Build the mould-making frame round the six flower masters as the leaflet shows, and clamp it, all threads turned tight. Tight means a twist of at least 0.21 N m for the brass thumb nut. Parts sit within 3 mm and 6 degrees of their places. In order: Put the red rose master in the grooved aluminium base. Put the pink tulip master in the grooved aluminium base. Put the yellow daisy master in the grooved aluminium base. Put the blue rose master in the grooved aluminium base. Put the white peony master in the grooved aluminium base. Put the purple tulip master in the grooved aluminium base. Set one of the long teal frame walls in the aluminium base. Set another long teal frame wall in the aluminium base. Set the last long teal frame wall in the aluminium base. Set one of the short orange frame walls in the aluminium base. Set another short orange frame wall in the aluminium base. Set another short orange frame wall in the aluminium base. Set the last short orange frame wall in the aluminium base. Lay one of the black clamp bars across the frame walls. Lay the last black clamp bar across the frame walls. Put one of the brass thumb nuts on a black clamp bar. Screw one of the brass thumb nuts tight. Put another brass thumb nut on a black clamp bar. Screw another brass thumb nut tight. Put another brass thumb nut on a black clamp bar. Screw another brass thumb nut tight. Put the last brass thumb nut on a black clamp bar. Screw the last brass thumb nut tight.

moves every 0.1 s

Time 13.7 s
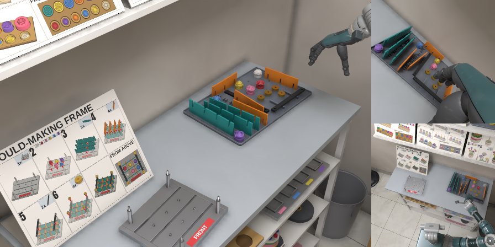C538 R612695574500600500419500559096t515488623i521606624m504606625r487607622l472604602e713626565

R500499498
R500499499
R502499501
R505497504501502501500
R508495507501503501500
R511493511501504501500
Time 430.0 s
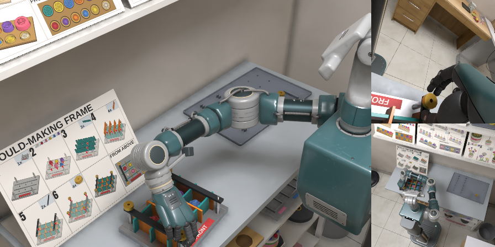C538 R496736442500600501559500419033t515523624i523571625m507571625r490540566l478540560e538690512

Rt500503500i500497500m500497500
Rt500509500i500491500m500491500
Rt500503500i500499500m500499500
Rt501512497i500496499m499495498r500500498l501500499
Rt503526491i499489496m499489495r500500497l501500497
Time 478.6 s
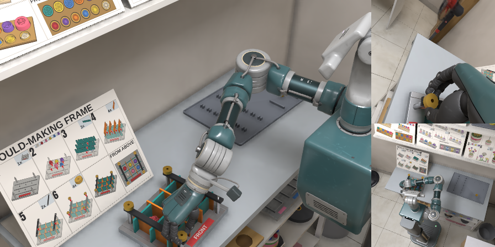C538 R497737441501600500415501448018t511531624i524563625m507565625r490542556l478541551e546673531

R501500499501523500500t510531487r500502499
Re502571500
Rt511530488e504578503
R501500500499501500500
R501500499t511530488
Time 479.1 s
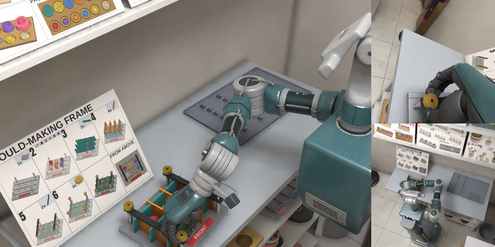C538 R496737441501600500408500460019t511530624i524563625m507565625r490543556l478541551e546693530

Ri497487495
R501500499501501500500t512530487
R501500499501504500500
R501500499500508500500
R501500499500511500500t511532486i497485494m498482491
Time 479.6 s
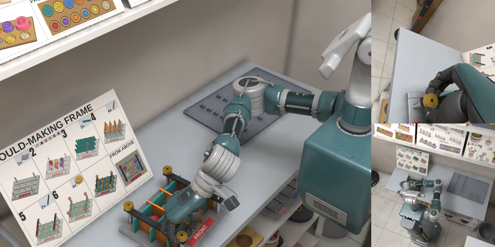C538 R496737442500600500406500466019t513530624i524564625m507565625r490543556l478541551e545693529

R501500498500511500500t511533485i497484494m498481491
R501500498500511500500
R501500499500511500500t512535484i497483494
R501500499500511500500
R501499499501511500500e496498493
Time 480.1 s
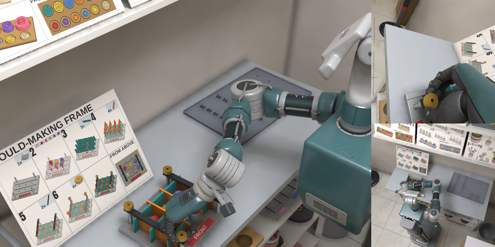C538 R496737441500600500401500484018t513531624i524564625m506565625r490543556l478541551e544694526

R501499499501511500500
R501500499500511500500
R501500499500511500500
R501499499500511500500
R501499499501511500500t514534485i497484494
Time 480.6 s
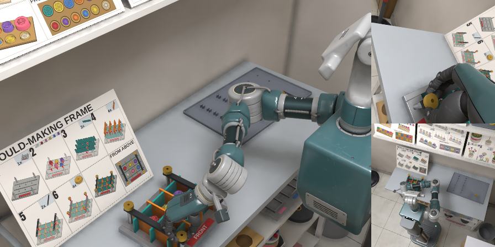C538 R496737441500600500400500501018t511531624i524563625m506565625r490543556l478541551e542694522

R501499499500512500500
R501500499500512500500e496498491
R501499499500511500500
R501499499501511500500t515533485
R502500501500511499500t507531486i498486495
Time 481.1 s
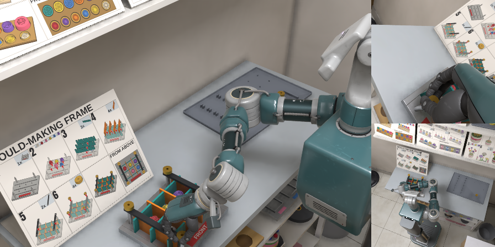C538 R495737440500600500402500520000t528551617i522558623m505562624r490543556l478541551e540693517

R504499502500507499500t492520491i499487496m500482493
Rt494508497i499489497
R505499501t494499501i499495498m500491496r500499502l500499501
Rt491483505i500506500m500503499r500498505l501499503
Rt489471507i501513501m500510500r500496507l501498507
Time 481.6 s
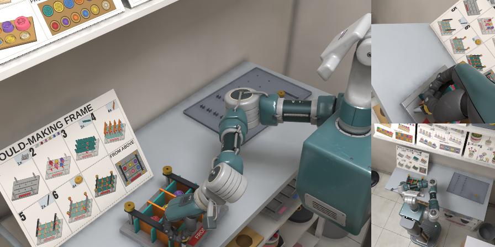C538 R496737441501600499403501524000t527550617i522561624m506562624r490542559l478540553e539694516

Rt488468508i501513502m500512501r500498507l500499505
R505501502t486464507i501508501
R504502504501500500500t485470504m500503501r500500502l500500502
Rt494492500r500500502
R500500499t500505500m500499500l501500502
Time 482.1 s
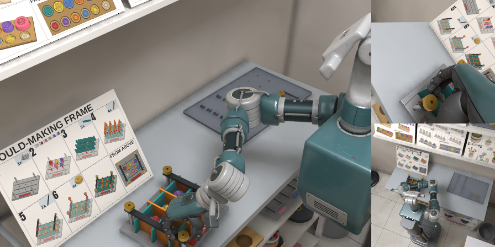C538 R497737441501600500403501524044t512513624i524572625m506572626r490540566l478539558e540694516

Rt503509500
hold
Rt501503500
hold
R501500500500498500500t500499500i500502500m500502500
R502499501500488500500
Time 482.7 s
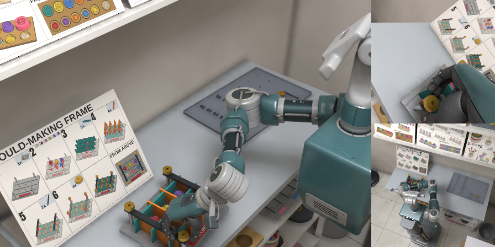C538 R497737441501600500403501523036t515521624i524572625m506572625r490540566l479539559e540694516

R503498503500476500500
R503498504499464500500
R502499502499456500500e516496535
R501500501499459501500
R501500500499467501500
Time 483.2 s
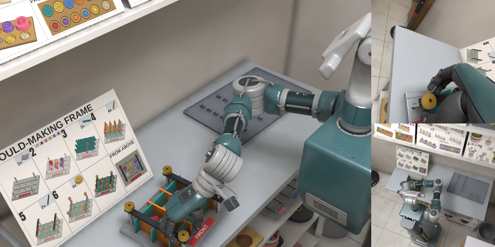C538 R497737442501600500407501464039t515520625i524574625m506574626r490540566l479539559e545692530

R501500499500481500500
R501500499500493500500t500504500i500498500m500497500
Rt500509500i500492500m500491500
R500501499t500512500i500489500m500488500
R500500500500500500500t500508500m500495500
